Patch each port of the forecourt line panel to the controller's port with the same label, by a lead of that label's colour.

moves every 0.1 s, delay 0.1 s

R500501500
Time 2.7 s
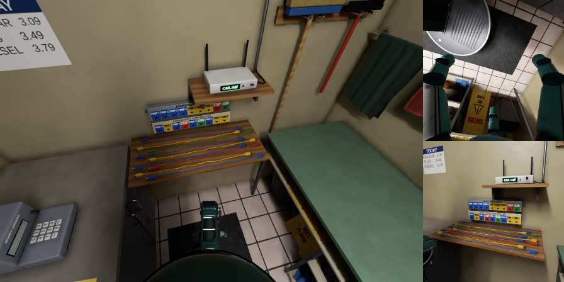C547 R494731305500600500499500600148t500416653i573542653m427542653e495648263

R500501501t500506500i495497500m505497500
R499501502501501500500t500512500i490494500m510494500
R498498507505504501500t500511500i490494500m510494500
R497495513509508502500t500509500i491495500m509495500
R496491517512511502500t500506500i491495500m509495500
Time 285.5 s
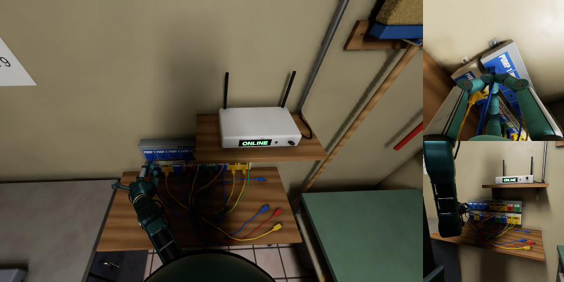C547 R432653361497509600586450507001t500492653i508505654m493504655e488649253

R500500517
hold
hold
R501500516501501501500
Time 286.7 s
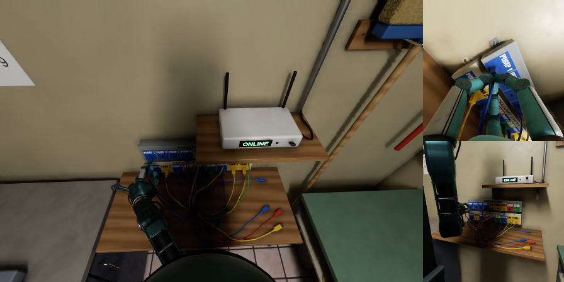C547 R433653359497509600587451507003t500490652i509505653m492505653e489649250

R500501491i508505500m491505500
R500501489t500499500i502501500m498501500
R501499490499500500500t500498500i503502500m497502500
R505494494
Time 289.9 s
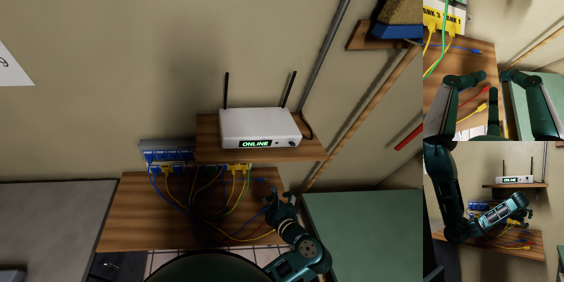C547 R560657325534560572591500457031t500476652i521512652m479512652e503649247

R511516522491515508500
R508516524492515508500
R504516526492514509500
R502515529492514510500
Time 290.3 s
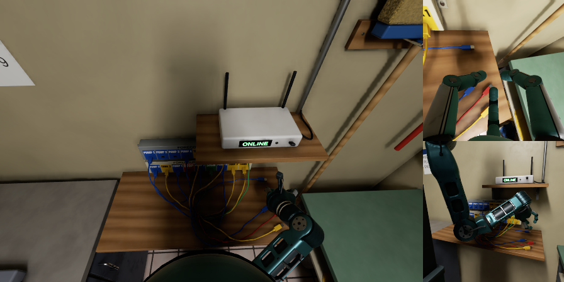C547 R566664333539573556579504439031t500476652i521512652m479512652e508648253

R500515531491514510500
R498515533491513510500
R496515535492513511500
R494515536492513511500
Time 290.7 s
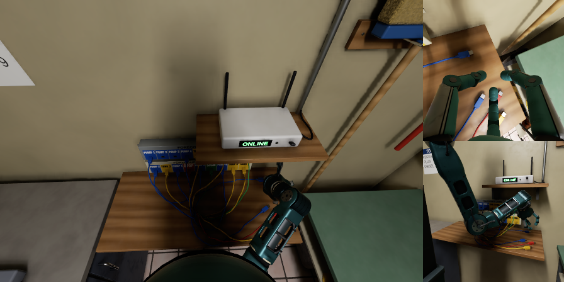C547 R566671345537584539565506424031t500476652i521512652m479512652e514645263

R493515537492512511500
R494515535493511510500
R497512526495508507500
R498508515498504504500
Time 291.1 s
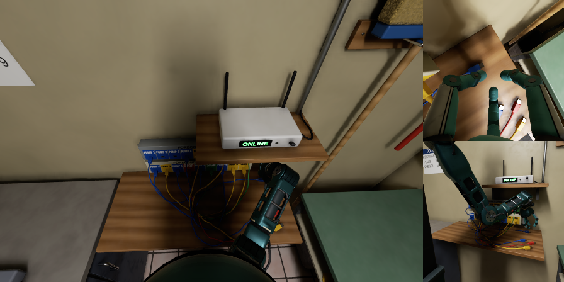C547 R564677359529593523549506413031t500476652i521512652m479512652e519639278

R499504506
R500502501500500500500
hold
hold
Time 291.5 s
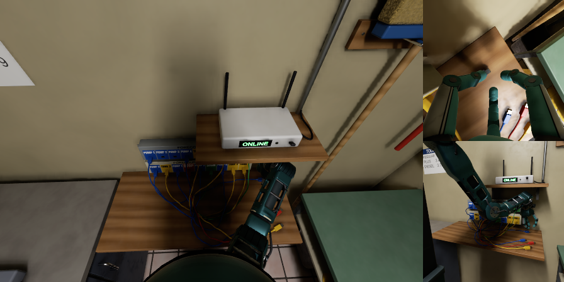C547 R563679363526595519546505411031t500476652i521512652m479512652e520636282

R499503501
R498505503499500500500
R496511506497500500500
R494516510495500500500
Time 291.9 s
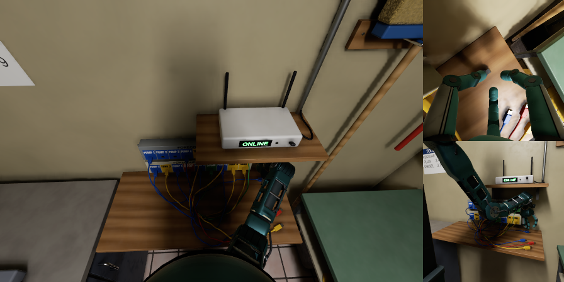C547 R563680364526595519546505411031t500476652i521512652m479512652e520636282

R494519509495500500500
R496517506
R498515502499500500500
R499512501
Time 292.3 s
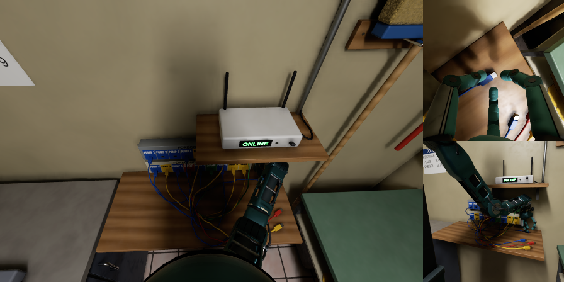C547 R561686366526596513546499411031t500476652i521512652m479512652e520634286

R500508500
R500505500
R500504500
hold
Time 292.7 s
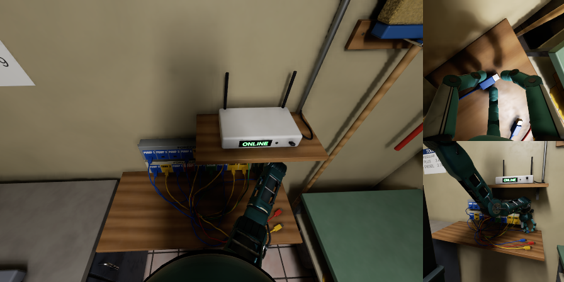C547 R561689367526596513546499411031t500476652i521512652m479512652e520633287

hold
Rt500502500i498499500m502499500
Rt500505500i496498500m503498500
hold
Rt500505500i496498500m503498500
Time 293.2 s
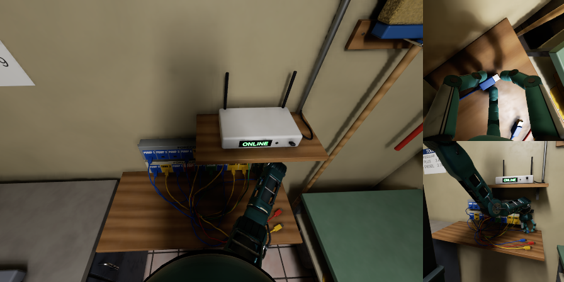C547 R561690367526596513546499411028t500478652i519511652m481511652e520633287

Rt500505500i496498500m503498500
Rt500505500i496498500m503498500
Rt500505500i496497500m504498500
Rt500499500i496497500m499500500
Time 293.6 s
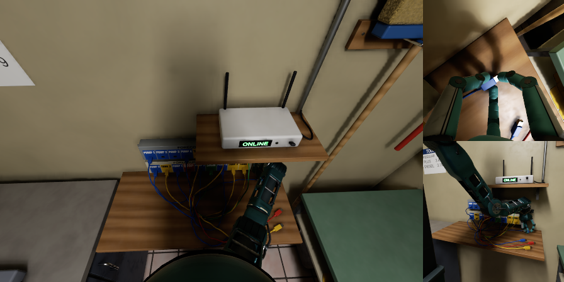C547 R561690367526596513546499411018t500484653i515509653m484509652e520633287

R500502500i495497500
Rt500504499i498499499m503498499
Rt500509497i494496496m508495497
Rt500510496i492495494m511494495
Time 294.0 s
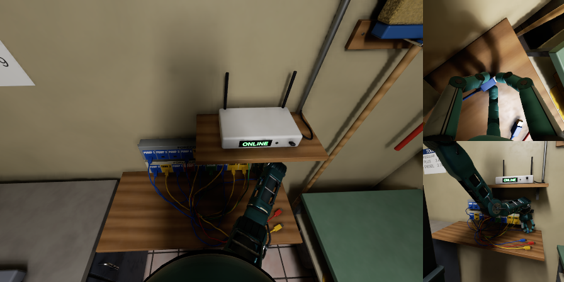C547 R561690367526596513546499411016t500483653i512507653m483510652e520633287

hold
Rt500509496i493496496m511494495
R500503500i499500500m512493494
Ri500500501
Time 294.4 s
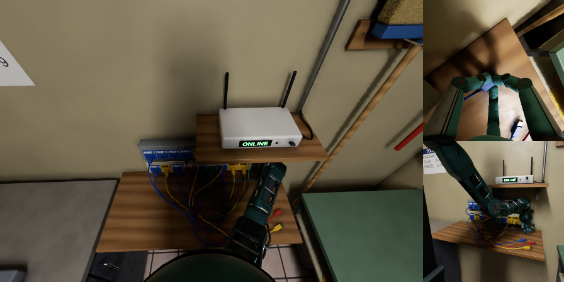C547 R561690367526596513546499411009t500486653i506503649m484509652e520633287

Rt500510495i499500500m513492493
R500501500t500511494i498499499m514491492
R500499500i498500500
R500493500t500511495i499500500m513491493
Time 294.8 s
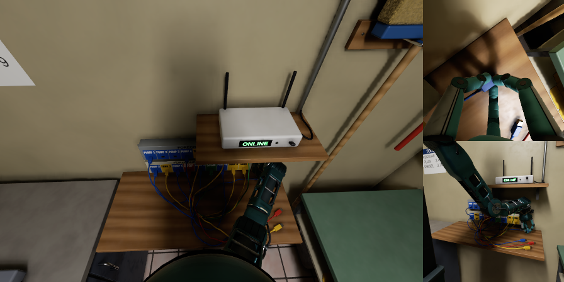C547 R561690367526596513546499411009t500486652i506503649m485509652e521633287

R500487501m513491492
R500488501i499500500m513491492
R500493500i499500500m513491492
R500497500i499501500m513490492
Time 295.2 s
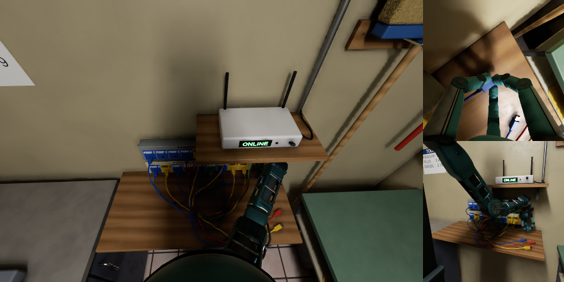C547 R561686367526596513546499411009t500486652i506503649m485509652e520633287

Ri499501500m513490492
Rt499511494i499501500m513490492
Rt499511494i499501500m513490492
Rt499511494i499501500m513490492
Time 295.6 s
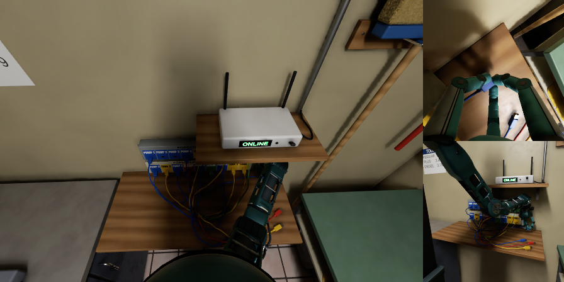C547 R561685367526596513546499411009t500486652i506503649m485509652e520633287

R502501498t499511494i499501500m513489491
R504500495500499500500t499511494i499501500m513489491
R508499487500494499500t499511494i499501500m513489491
R512498480501490499500t499511495i499501501m513489492
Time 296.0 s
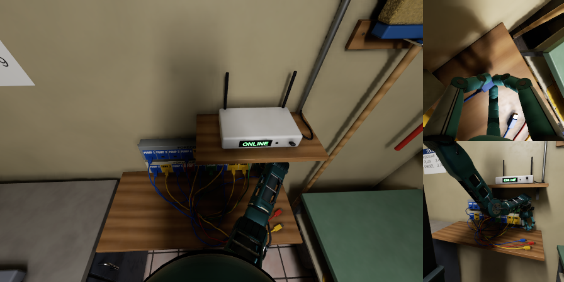C547 R561685366526596513546499411009t500486652i506503649m485509652e521634286

R516499475500487500500t499511495i500501501m513489492
R517501475499487501500t499512494i500501500m513489491
R514506482499490501500t499512494i500501500m513489491
R508512490500494501500t499512494i500501500m513488491
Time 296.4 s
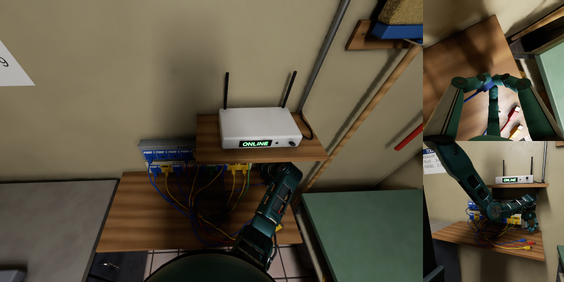C547 R567684357524595517560499420009t500486652i506503649m485509652e524636281

R503515496t499512494m513488491
R500514499t499512494i500501501m513488492
R499510500499500500500t499512494i500501501m513488492
R500506501t499509496i500501500m510491494
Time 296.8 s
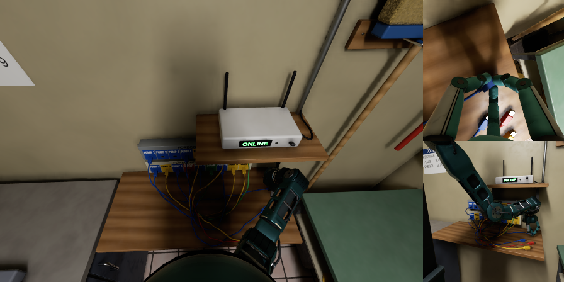C547 R569688354522596519565500424009t500486652i506504649m485509652e525636279

Rt500503499m504497498
R500502500t500499500m499500500
R500502500t500499500i501501500
Rt500498499i502501500m499501499
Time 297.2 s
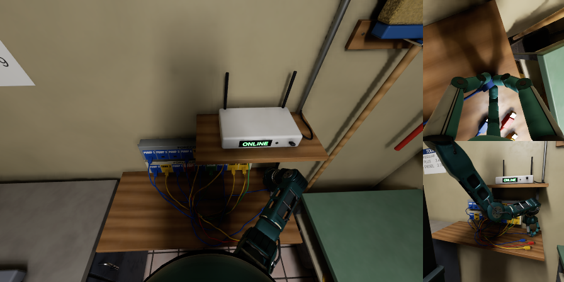C547 R569690354522596518565499424011t500485653i506504649m484509652e525636279

Rt500498499i503502500m498501499
Rt500494500i509505502m495503500
Rt500494500i513508503m494503501
Ri514508503m497502500
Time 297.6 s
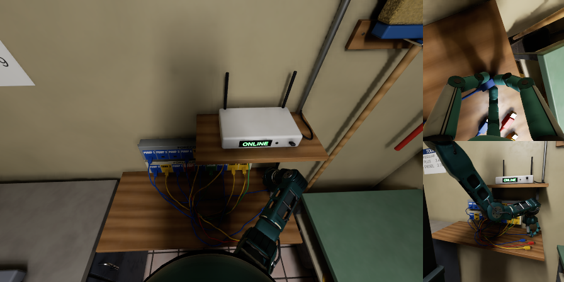C547 R569690354522596518564499424018t500481652i510506649m481511652e525636279

Ri507504502m499500501
Ri502501501
hold
hold
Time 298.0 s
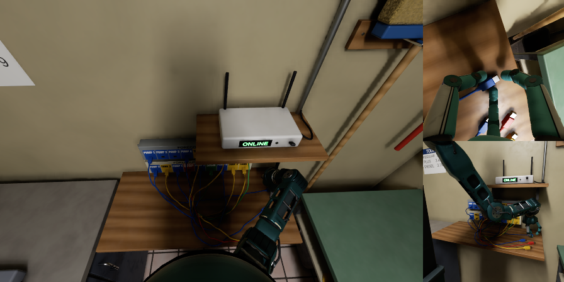C547 R569690354522596518564499424031t500477652i521512652m479512652e525636280

R500500500
R500498500500500499500m499501500
R498492500500500498500m499500500
R494487500500500496500m501500500
R486484499501499491500
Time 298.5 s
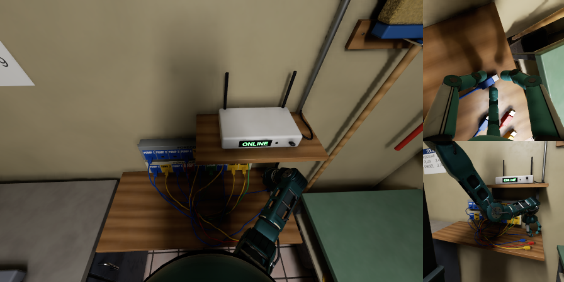C547 R568687354524595518564498424031t500477652i521512652m478512653e524636279

R478484497500499486500
R472484496500499482500
R471484497500499481500
R471484496501498481500
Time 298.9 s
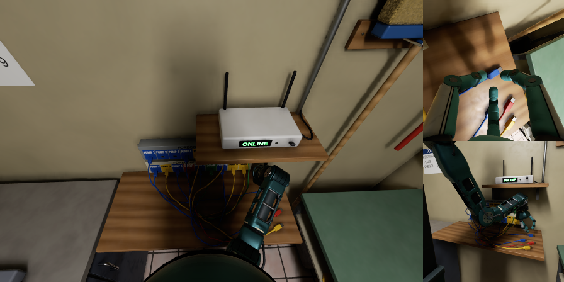C547 R560680353543588519564485425031t500477652i521512652m479512653e515641275

R472484497500498481500
R473486496500499482500
R475487497500499483500
R481491498500499488500
